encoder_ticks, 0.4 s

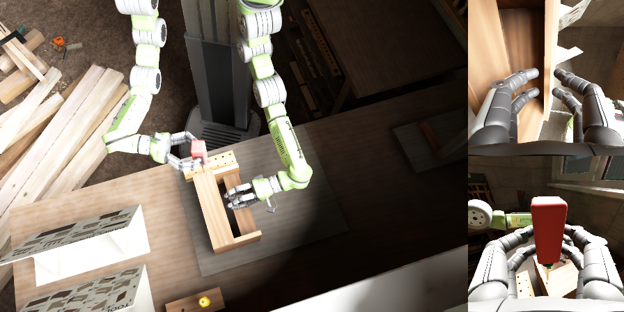R joints -6 -2 52 65 121 -115 62, 487 97 1152, -12 98 -15, 99 12 3, 35, tips 19 -22 145, 18 28 147, -18 28 147, -18 -22 144. L joints 33 -11 70 22 111 -108 115, 567 219 974, 51 -83 -24, 12 -21 97, 23, tips 19 19 147, 18 -20 146, -18 -19 146, -18 19 147. Torso joints 752. Base. Camera 888 334 2208, -37 -11 -92, -24 97 -2
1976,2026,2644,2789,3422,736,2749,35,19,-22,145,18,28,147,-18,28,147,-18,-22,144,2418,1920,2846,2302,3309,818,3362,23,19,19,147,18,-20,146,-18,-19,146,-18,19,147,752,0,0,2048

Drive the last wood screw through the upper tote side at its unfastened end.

1977,2020,2645,2794,3425,740,2748,20,19,14,125,18,-26,111,-19,-26,112,-18,25,114,2419,1918,2848,2303,3310,817,3363,23,19,20,147,18,-20,147,-18,-20,147,-18,19,147,752,0,0,2048
